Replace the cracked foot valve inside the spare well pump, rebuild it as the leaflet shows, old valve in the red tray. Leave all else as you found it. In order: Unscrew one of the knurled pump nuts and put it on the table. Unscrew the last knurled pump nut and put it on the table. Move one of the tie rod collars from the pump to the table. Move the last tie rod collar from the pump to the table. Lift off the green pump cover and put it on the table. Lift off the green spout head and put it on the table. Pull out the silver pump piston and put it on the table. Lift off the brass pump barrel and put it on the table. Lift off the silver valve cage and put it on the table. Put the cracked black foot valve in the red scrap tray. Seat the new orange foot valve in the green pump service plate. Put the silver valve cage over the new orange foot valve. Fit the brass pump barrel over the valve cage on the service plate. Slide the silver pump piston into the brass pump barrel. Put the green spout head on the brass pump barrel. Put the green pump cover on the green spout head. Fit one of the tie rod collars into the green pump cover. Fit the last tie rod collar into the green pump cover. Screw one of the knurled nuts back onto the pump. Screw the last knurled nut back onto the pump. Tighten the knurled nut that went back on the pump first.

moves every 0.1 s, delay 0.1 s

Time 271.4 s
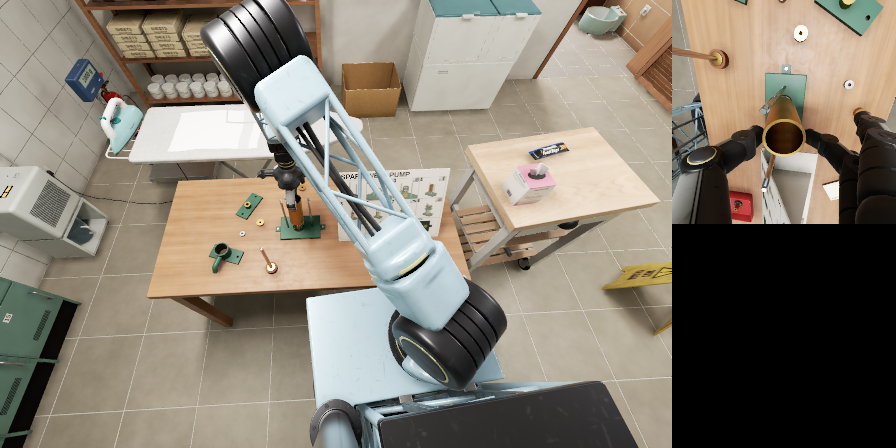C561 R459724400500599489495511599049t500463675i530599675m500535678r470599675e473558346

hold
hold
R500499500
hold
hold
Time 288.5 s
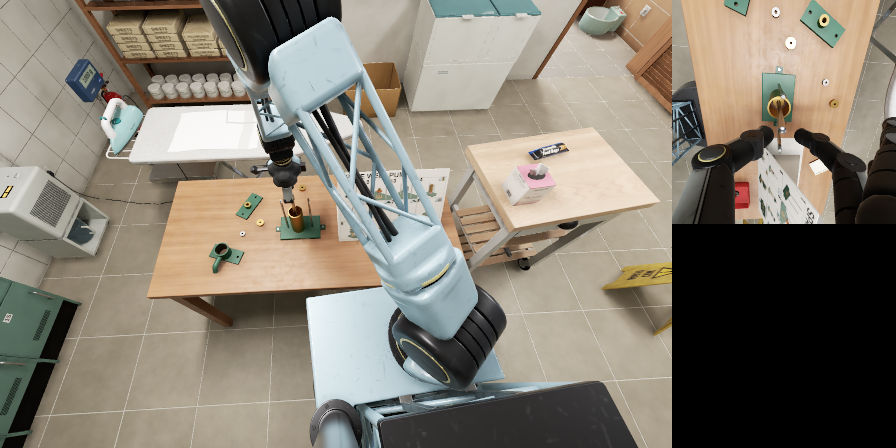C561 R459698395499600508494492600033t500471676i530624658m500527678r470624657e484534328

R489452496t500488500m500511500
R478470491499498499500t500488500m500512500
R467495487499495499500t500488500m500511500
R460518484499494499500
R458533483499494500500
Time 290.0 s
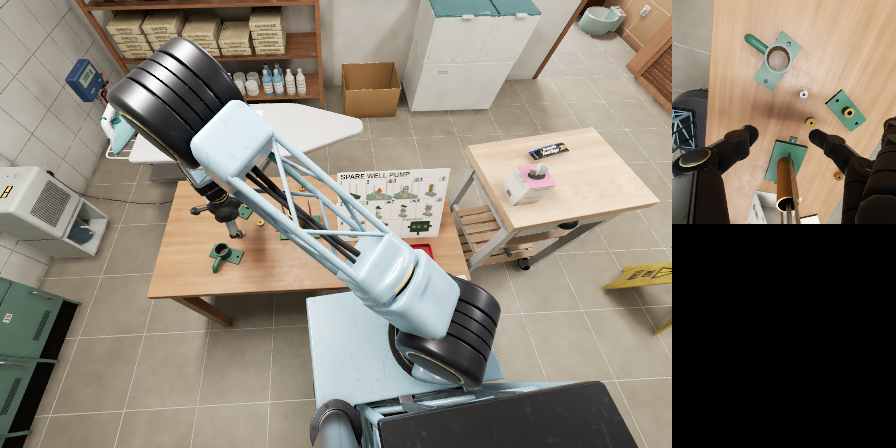C561 R406730373500600503471497596068t500453676i530624657m500544678r470624657e449565322

R461540484500495501500e475540496
R461540484500495501500
R467534486500496501500
R476524490
R486514494500498501500
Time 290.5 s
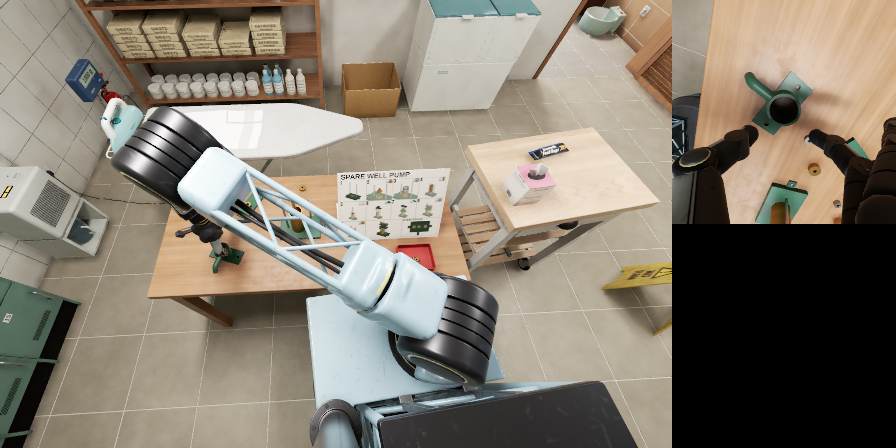C561 R388748366500600502464498593068t500453676i530624657m500544678r470624657e438584319

R493508497
R497504498
R498501499
hold
hold
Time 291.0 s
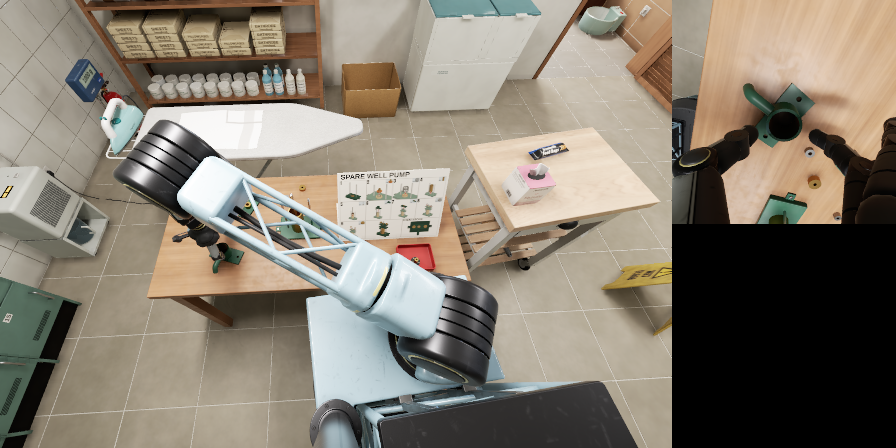C561 R386751365499600502463498593068t500453676i530624657m500544678r470624657e437587319

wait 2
R500509501
R499519501500499500500
R499522501
R499516500t500502500m500499500
R501509500t500505500m500495500
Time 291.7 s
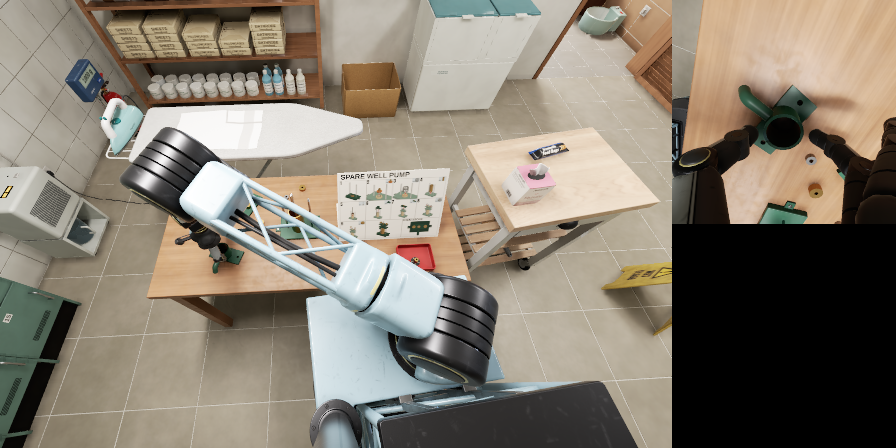C561 R385757365499600502463498593068t500453676i530624657m500544678r470624657e436593321

R501505500t500509500m500492500
Rt500511500m500489500
Rt500503500m500498500
Rt500506499i500497502m500491498r500498502
Rt500516496i500493506m500475493r500495505
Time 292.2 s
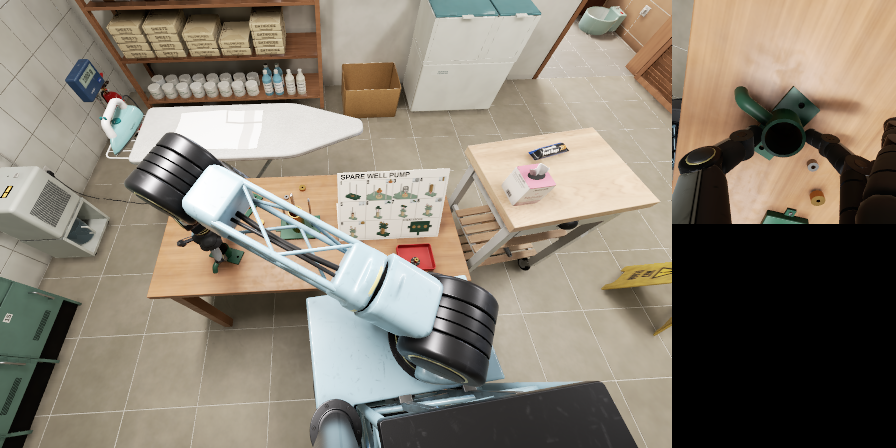C561 R385759365499600502463498593055t500460676i530624657m500538678r470624657e435594321

Rt500527492i500492506m500460485r500493506
Rt500528491i500492506m500460484r500492506
Rt500531490i500492506m500458483r500492506
Ri500492505r500492506
Rt500530491i500492505r500492505
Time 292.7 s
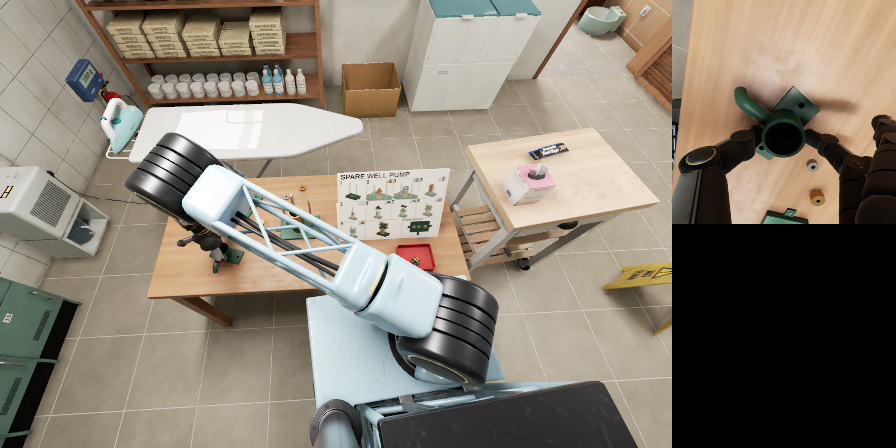C561 R385759365499600502463498593050t500462675i530613666m500535677r470614665e435594321

Ri500492505r500492505
R501497500i500492505r500492505
R501483500i500492504r500492505
R503466501i500491504r500492504
R508451504500499500500
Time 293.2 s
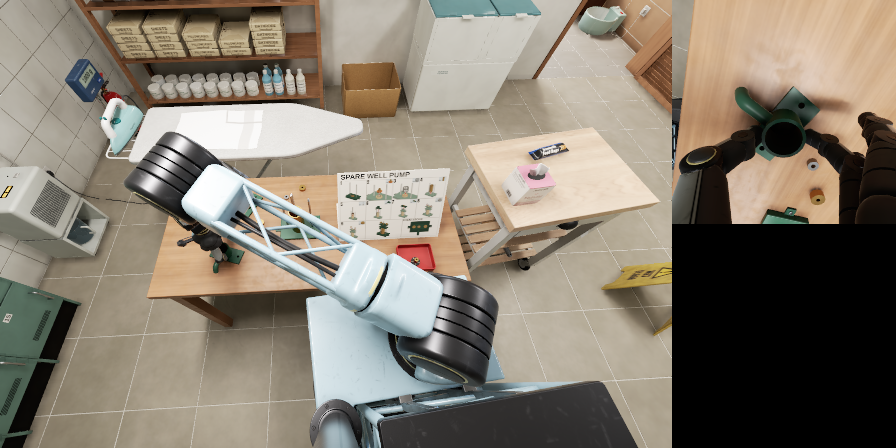C561 R386756365499600502463497593050t500462675i530600673m500535677r470602673e437589320

R516446506500498500500
R524449510499497500500i500498502r500496502
R531454513499496500500
R537459515499495500500
R539460515499495500500
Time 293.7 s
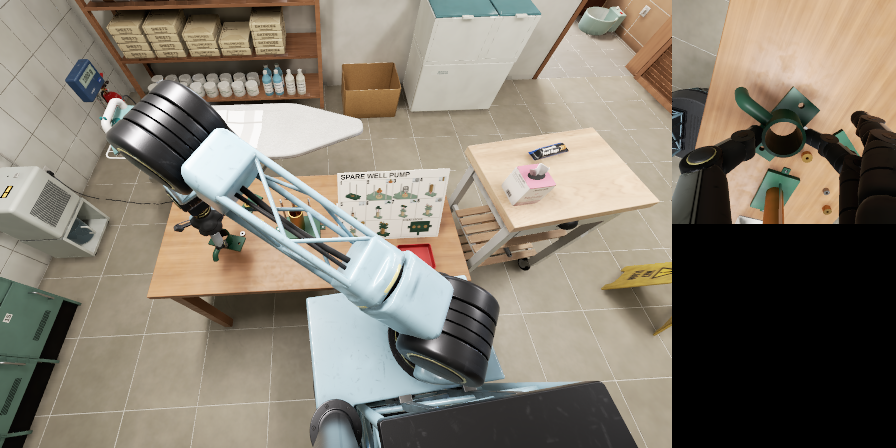C561 R396732370498600503458497591050t500462675i530595676m500535677r470595676e449566323

R539461515499495500500
R539462516499496500500
R539462517499496499500
R540462516499495499500
R539462515499495500500
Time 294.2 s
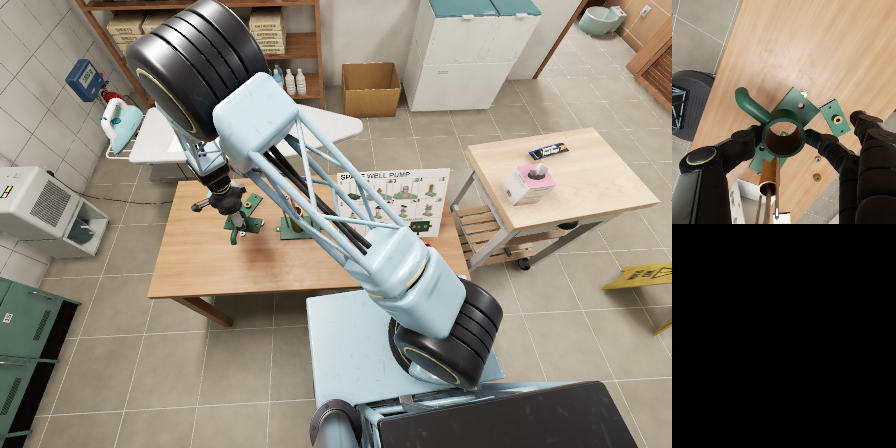C561 R416713378497600502450497587050t500462675i530595677m500535677r470594677e466547327

R539463515499495500500e534471503
R539462516499495500500e534473501
R539462516499495500500
R540462516499495500500
R540463516499495499500
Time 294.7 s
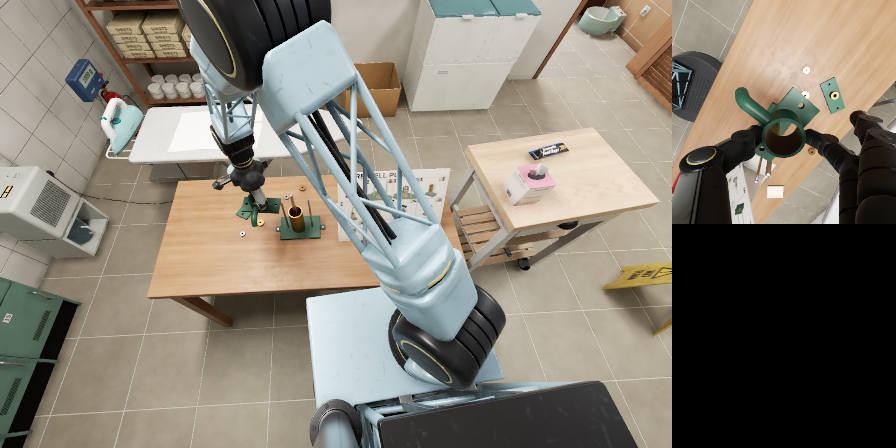C561 R436694386496600501442496582050t500462675i530595677m500535677r470594677e485532328

R540466517499495500500
R540473516499495500500
R536491515499496500500
R529511512499497499500
R517533507499498499500
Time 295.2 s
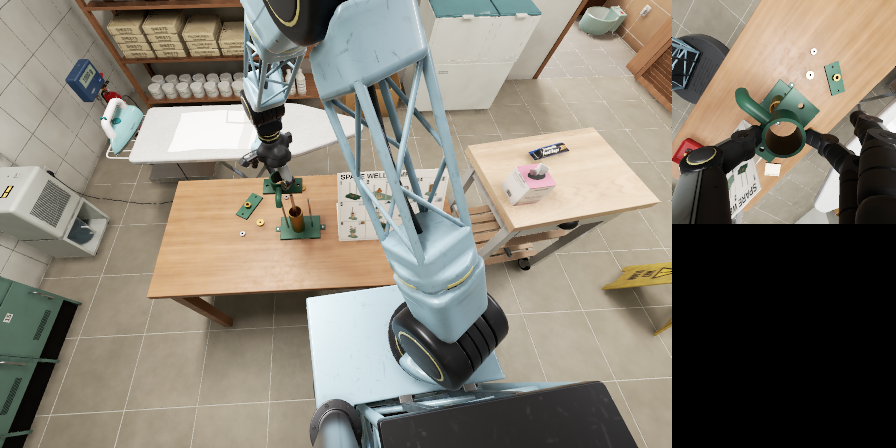C561 R455683394495600500436497576050t500462675i530595677m500535677r470594677e498527331

R508544504
R503538501
R501525500
R500512499
R501506499
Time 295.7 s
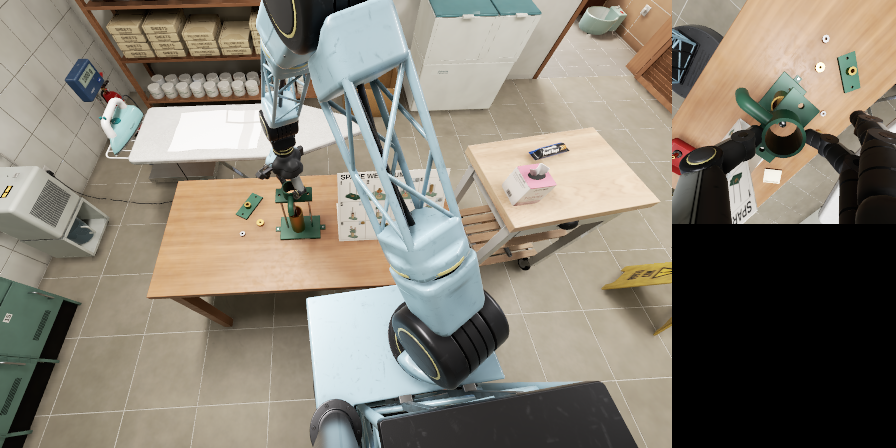C561 R459701395496600500435498576050t500462675i530595677m500535677r470594677e495535340

R500501500
hold
hold
hold
hold
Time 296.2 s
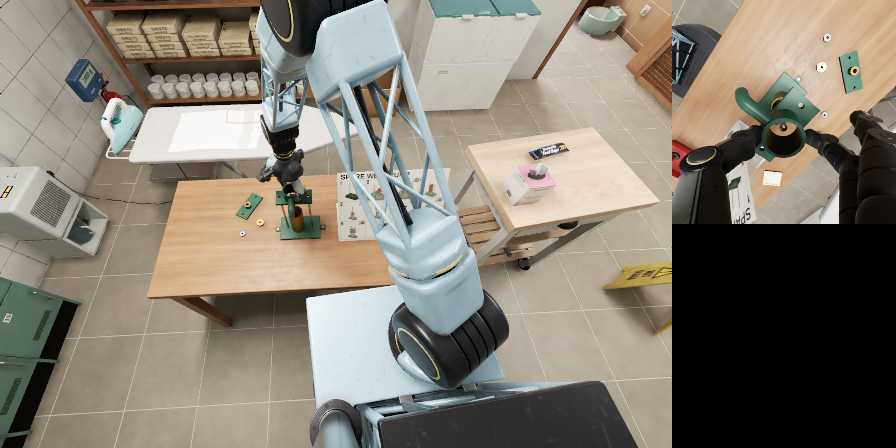C561 R459702395496600500435497576050t500462675i530595677m500535677r470594677e495536340

R501500500
R501502499
R500504499
R500504500
R500504500
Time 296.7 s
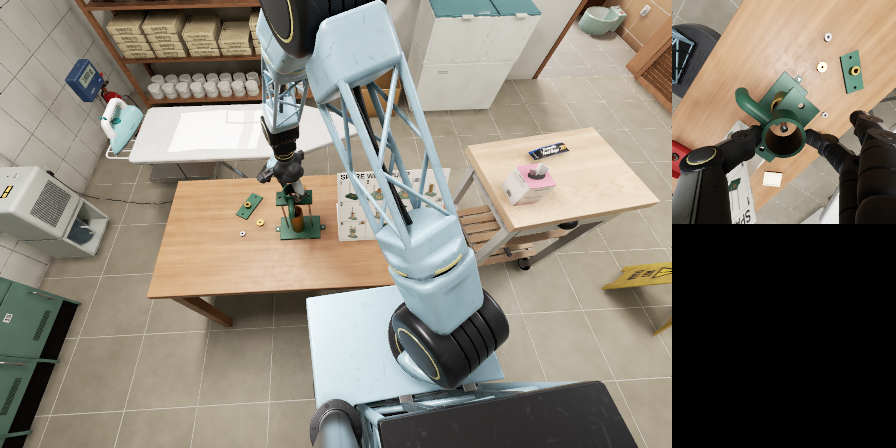C561 R459704395496600500435497576050t500462675i530595677m500535677r470594677e494537341

R501504499
R500504499
R500504500500501500500
R500504500
R501504500
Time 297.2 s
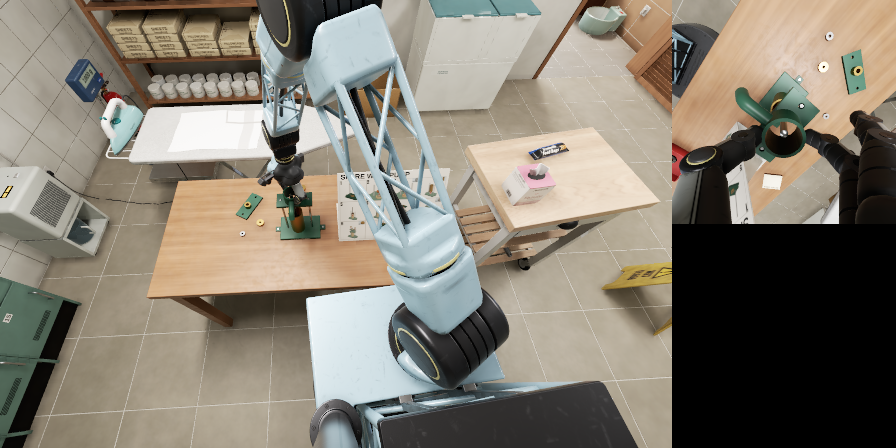C561 R459707395496600500435497576050t500462675i530595677m500535677r470594677e493539343

R501504499
R501504500
R500504500
R500504500
R500503499
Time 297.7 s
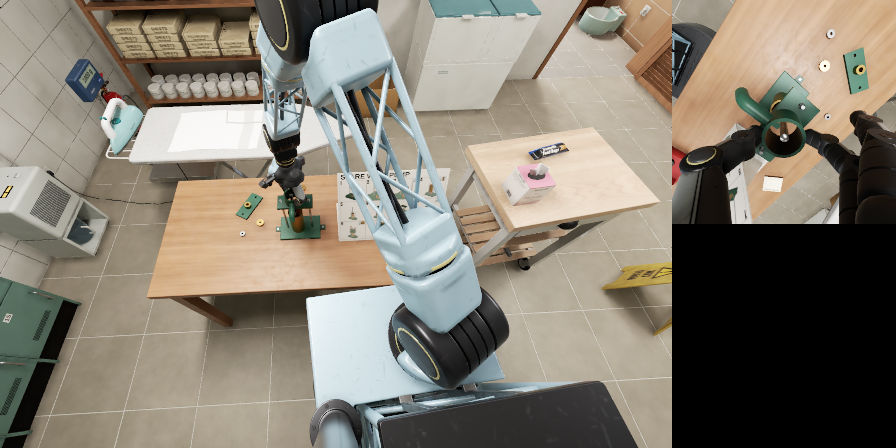C561 R459710395496600500435497576050t500462675i530595677m500535677r470594677e492541345

R501501499
hold
hold
R500498500
R500502500
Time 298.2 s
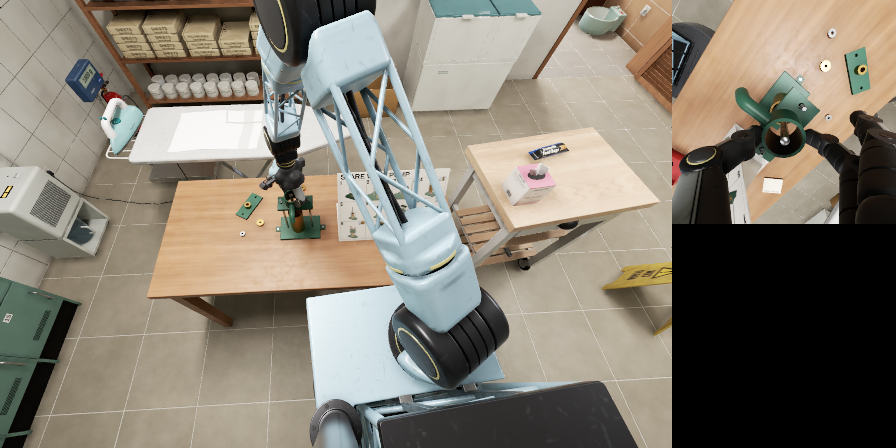C561 R459711395496600500435497576050t500462675i530595677m500535677r470594677e492541345

R500515500
R500526500
R501528500499500500500
R501522500
R501515499
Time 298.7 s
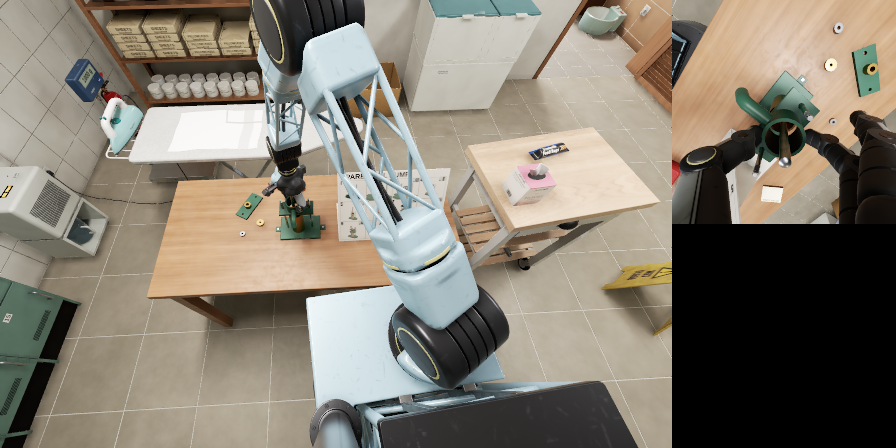C561 R459722395496600499435498576050t500462675i530595677m500535677r470594677e490549351

R500510499
R500504500
hold
hold
R500498500
hold
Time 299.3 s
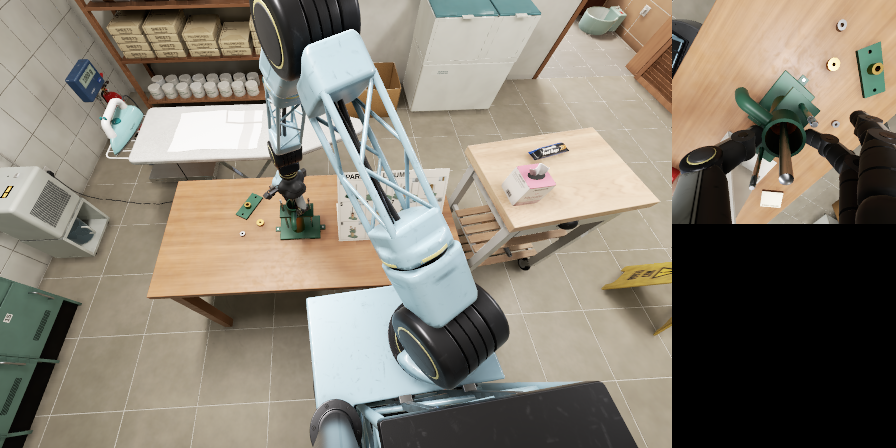C561 R459724395496600499435498576050t500462675i530595677m500535677r470594677e489551352

R500499500
hold
R501501500t500522494m500467490
R501501499500499500500t500508499m500488498
R501502499500498500500t500499500m500500501
Rm500500499
Rt500499500m500500499
Rt500499500
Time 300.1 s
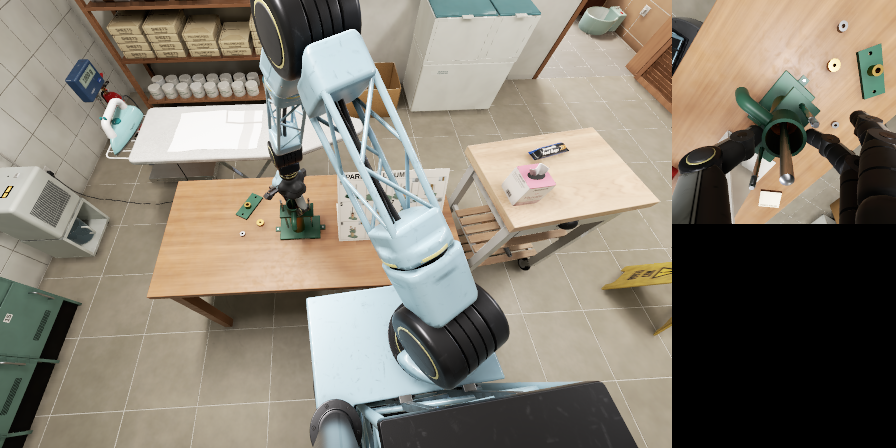C561 R459725395496600500434497575054t500460676i530595677m500538678r470594677e489551353

Rt500497500m500502500
Rt500493500i500510495m500506501r500510495
Rt500493500i500517491m500508501r500517491
Rt500495500i500517490m500506500r500523486
R500497500t500502500i500521484m500498500r500522484
R500482500t500507500m500492500
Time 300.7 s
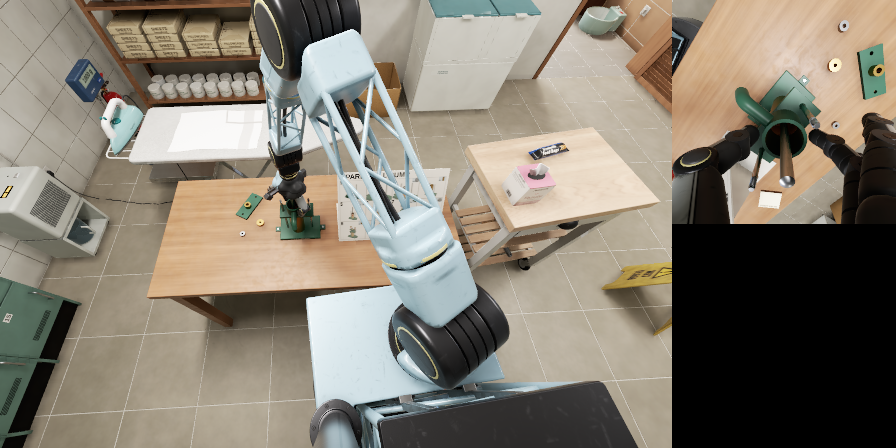C561 R459725395496600499434498575068t500454676i530611668m500545678r470614666e489551353

R500465500t500511500m500489500
R499450500t500512500m500488500
R496447501t500507499i500499501m500490498r500499501
R490455505t500501500i500501500m500499500r500500499
R484470508500497500500t500501500m500500501r500500499
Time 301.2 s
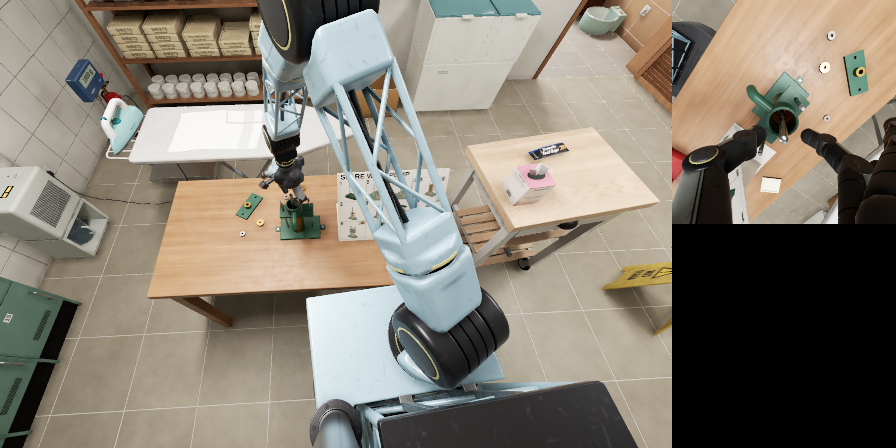C561 R458705396495600500434497575042t500465675i530624657m500531677r470624657e494537342

R476488511500491499500t500504499i500500501m500494499r500501500
R469503515500485499500t500515496i500495505m500476493r500498503
R462519517500483499500t500502500i500499500m500499500r500501500
R459530519501483500500i500501499
R458536520501483500500r500501499
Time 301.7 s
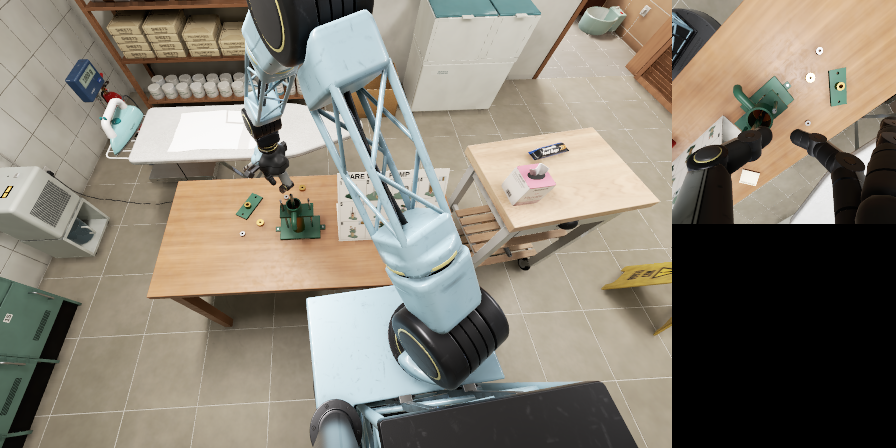C561 R443704402497600499420498560026t500472674i530622659m500521676r470624657e487546347

R458537520501484500500t500497501
R459537520501484500500
R458537519502484501500
R458537519502484501500
R459537519502484501500
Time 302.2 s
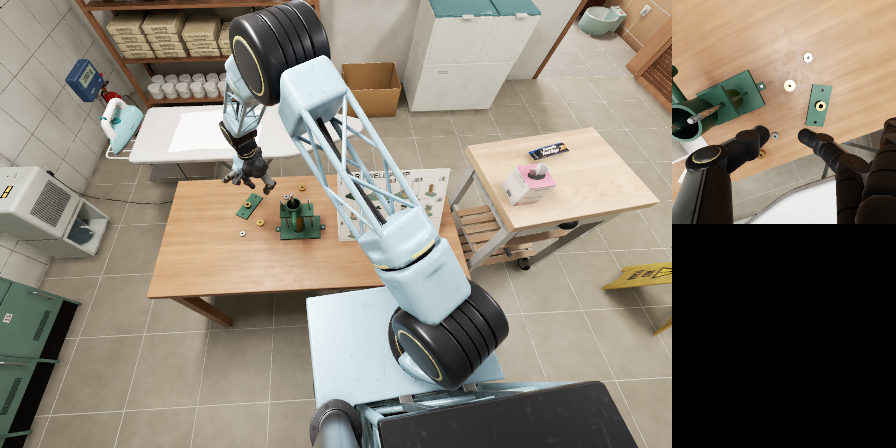C561 R422723413498600499406498534038t500468675i530625657m500529678r470625657e475571357

R460539518501484501500
R463541517501484501500
R471546514502488500500
R478549510502492501500
R487542505
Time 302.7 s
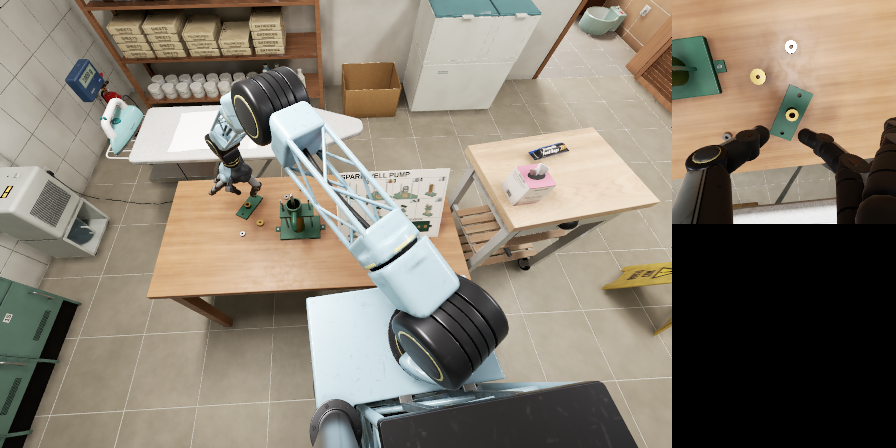C561 R404744421499600499400499510038t500468675i530625657m500529678r470625657e466600363

R495529503
R499515502
R501508500
R500504500
R501501500500500500500
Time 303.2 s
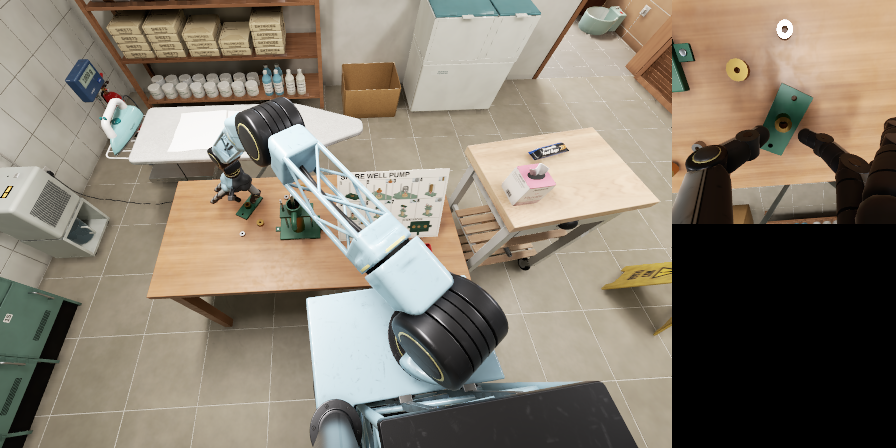C561 R401756422497600500400497508038t500468675i530625657m500529678r470625657e465608364

hold
hold
R500500500
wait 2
R500508500
R499516501500499500500
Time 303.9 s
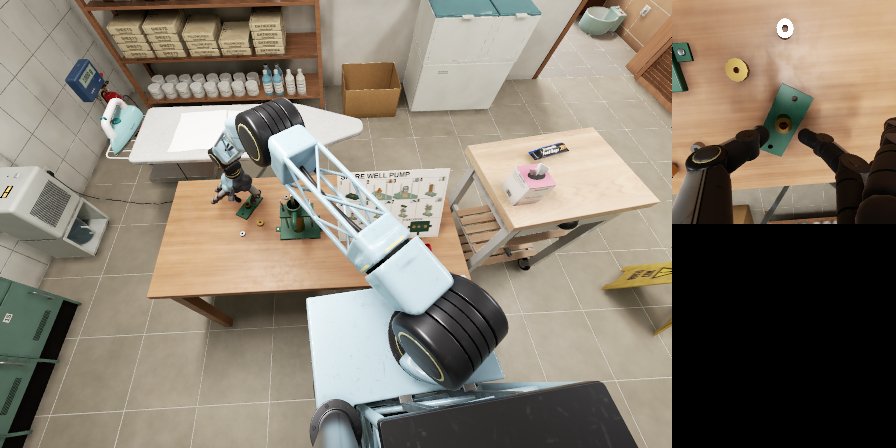C561 R401756422497600500400497508038t500468675i530625657m500529678r470625657e465609364

R500519501
R500514500t500501500m500499500
R500508500t500504500m500496500
R501505499t500508500m500492500
Rt500510500m500490500
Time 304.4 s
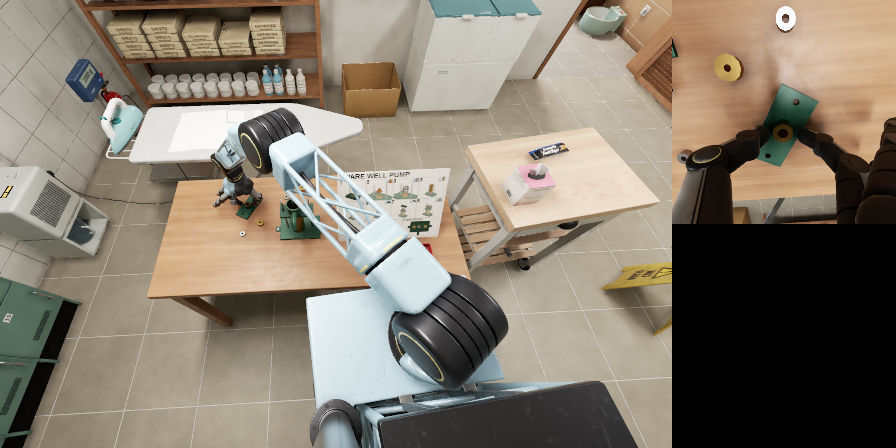C561 R401763423498600500400498507034t500470675i530625657m500527678r470625657e465616364

Rt500511500m500489500
R500499500t500502500i500499501m500497499r500499501
Rt500510495i500496503m500482492r500495504
Rt500520490i500493506m500467483r500493506
Rt500526488i500493506m500462479r500493506
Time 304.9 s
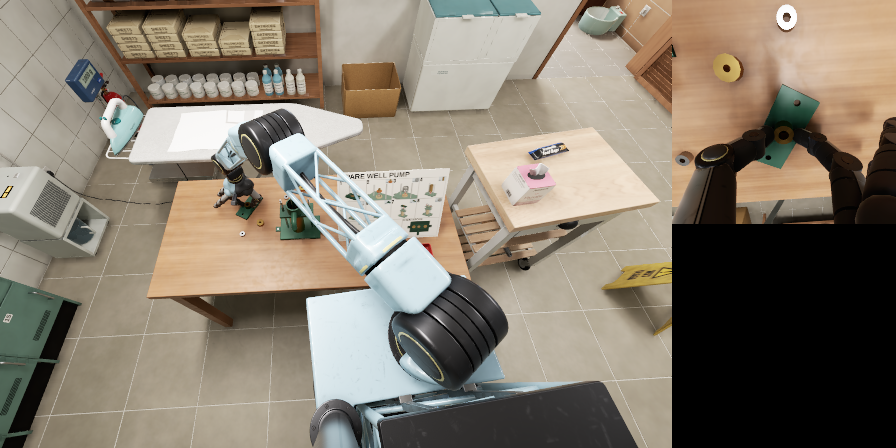C561 R401764422498600500400498507020t500476675i530622659m500520677r470622659e465616364

Ri500492506r500492506
Rt500527488i500492506m500462479r500492506
Ri500492506r500492506
Ri500492505r500492505
Ri500492505r500492505
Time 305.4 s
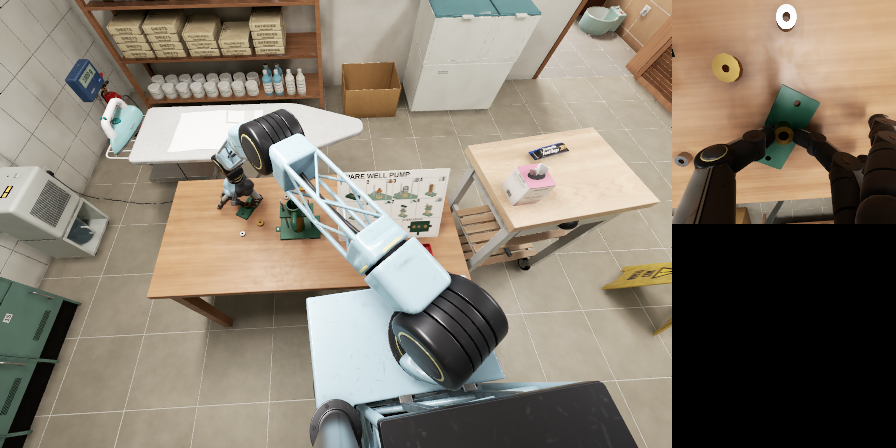C561 R401764422497600500400497507019t500477675i530611668m500519677r470611668e465616364

hold
R500498500i500493504r500493504
R500497500
hold
Ri500497501r500497501
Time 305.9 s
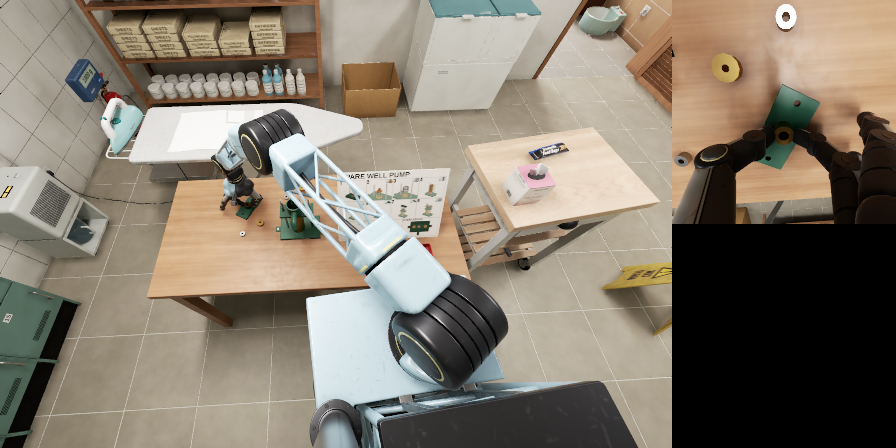C561 R401764422497600500400497507019t500477675i530601674m500519677r470600674e465616364

hold
Ri500498501r500497501
R501488500i500497501r500496501
R502472499e500473496
R506455498500502500500
R512445495500504500500
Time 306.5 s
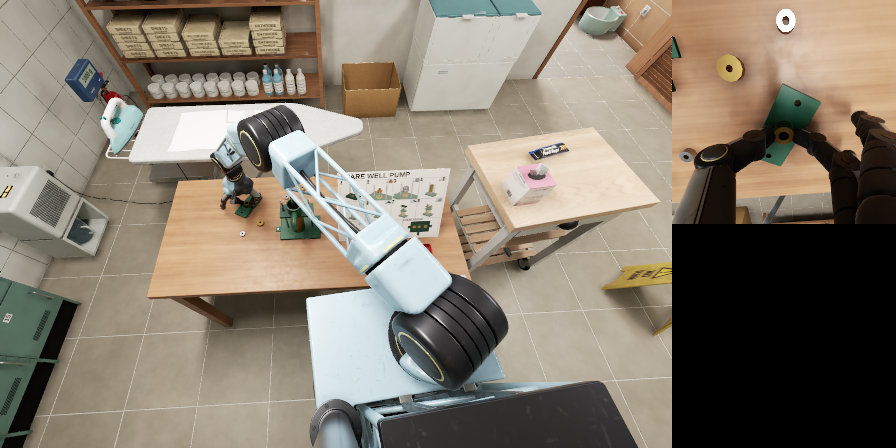C561 R402757422497600500400497507019t500477675i530595676m500520677r470594676e465606363

R520445491500509500500
R527448488500515499500
R533453484500519499500
R536455483500520499500
R539457482500520499500
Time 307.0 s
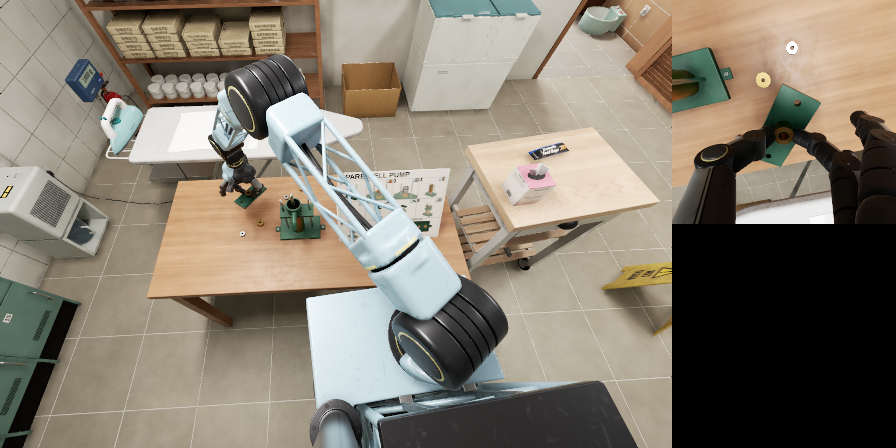C561 R414732416497600502405497530019t500477675i530595676m500520677r470594676e471575357

R539456482500520499500
R538456482500520499500
R538457482500520499500
R538457483500519499500
R538457482499519498500
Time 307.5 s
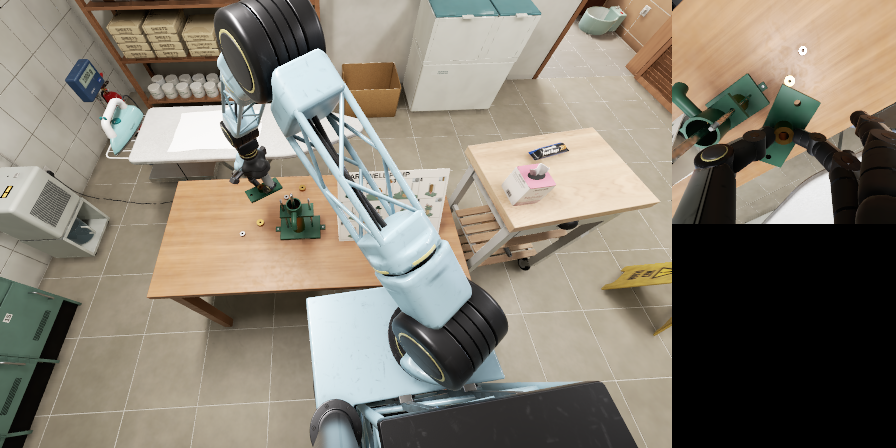C561 R433711407498600504421496561019t500477675i530595676m500519677r470594676e480550345

R538457482499520498500
R538457482500520499500
R535462484500519499500
R532472486500519499500
R525488488499515499500
